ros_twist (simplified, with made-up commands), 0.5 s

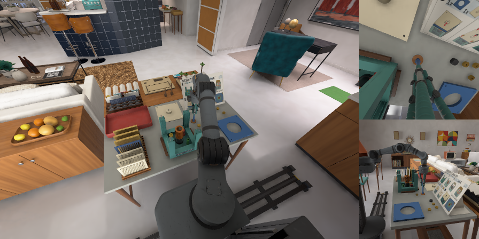R 667 -255 106, 0 1 -100, 86 -51 0, 13. Base. Camera 13 139 853, 62 -25 -74, -37 -93 0

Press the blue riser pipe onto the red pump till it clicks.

twist: {linear: {x: -0.003, y: 0.002, z: 0.088}, angular: {x: 0.00, y: 0.00, z: 0.00}}
gripper: {position: 0.000}
cmd_vel: {linear: {x: 0.000, y: 0.000}, angular: {z: 0.000}}
